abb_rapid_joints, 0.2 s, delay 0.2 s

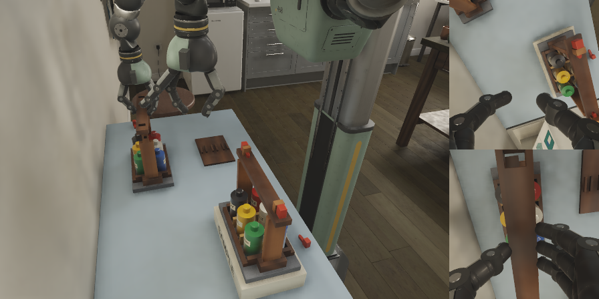R joints 105 10 -118 84 -67 19 -14, 560 -48 228, -3 0 -100, -100 5 3, 26, tips 0 -23 144, 23 21 147, 0 21 146, -23 21 146. L joints 125 52 -111 121 -84 21 128, 452 260 366, 1 -2 -100, -88 47 -2, 28, tips 0 23 145, 23 -99 132, 0 -22 146, -23 -100 131. Torso joints 834. Base. Camera 548 824 657, -22 -79 -57, -96 27 0
T_ROB_R: MoveAbsJ [105.1,10.4,-117.8,84.1,-67.0,18.9,-13.5], vmax, fine, tool0;
T_ROB_R: g_MoveTo 26.2;
T_ROB_R: Set_thumb [0.0,-23.2,144.4];
T_ROB_R: Set_index [23.0,20.7,146.8];
T_ROB_R: Set_middle [0.0,20.7,146.4];
T_ROB_R: Set_ring [-23.0,20.6,146.0];
T_ROB_L: MoveAbsJ [124.9,52.3,-111.4,121.3,-83.8,21.0,128.5], vmax, fine, tool0;
T_ROB_L: g_MoveTo 27.7;
T_ROB_L: Set_thumb [0.0,23.4,144.7];
T_ROB_L: Set_index [23.0,-99.0,132.3];
T_ROB_L: Set_middle [0.0,-21.9,146.4];
T_ROB_L: Set_ring [-23.0,-100.2,131.3];
Set_torso [833.7];
Set_base [0.0,0.0,0.0];

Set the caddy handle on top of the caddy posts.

T_ROB_R: MoveAbsJ [104.4,10.0,-118.5,83.7,-66.3,18.5,-15.4], vmax, fine, tool0;
T_ROB_R: g_MoveTo 11.6;
T_ROB_R: Set_thumb [0.0,-2.1,136.4];
T_ROB_R: Set_index [23.0,8.5,142.8];
T_ROB_R: Set_middle [0.0,8.0,142.4];
T_ROB_R: Set_ring [-23.0,8.0,141.4];
T_ROB_L: g_MoveTo 28.1;
T_ROB_L: Set_thumb [0.0,23.5,144.9];
T_ROB_L: Set_index [23.0,-103.5,129.0];
T_ROB_L: Set_middle [0.0,-21.5,146.1];
T_ROB_L: Set_ring [-23.0,-103.8,127.7];
Set_base [0.1,-0.2,0.0];
